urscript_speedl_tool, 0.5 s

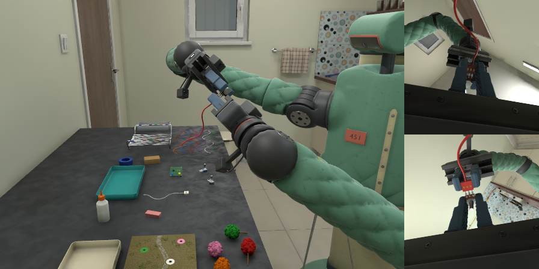R 50 110 703, 41 29 -86, 55 68 49, 15. L 32 137 686, -42 -28 86, -55 -67 -49, 15. Camera 464, 0 30 96, 100 1 0

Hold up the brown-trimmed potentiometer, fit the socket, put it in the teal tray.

speedl(in_tool([0.000, 0.000, 0.000, 0.00, 0.00, 0.00]), a=5) # right
rq_move(255) # right
speedl(in_tool([-0.010, 0.000, 0.000, 0.00, -0.01, 0.00]), a=5) # left
rq_move(255) # left
